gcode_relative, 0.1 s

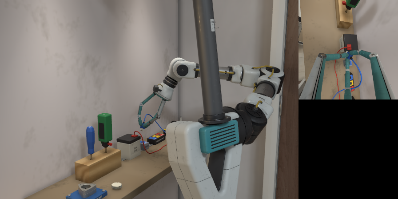R 591 -211 132, 30 43 -85, 94 -29 19, 8, tips 0 -5 195, 12 3 197, -12 4 197. Base. Camera -611 755 590, 75 -62 -22, -64 -77 -2

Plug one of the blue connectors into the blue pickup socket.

G91 G1 X5.3 Y-4.6 Z-0.7 A-2.3 B-2.5 C1.9 S22.3
M100 (index) -1.0 0.0 -0.1
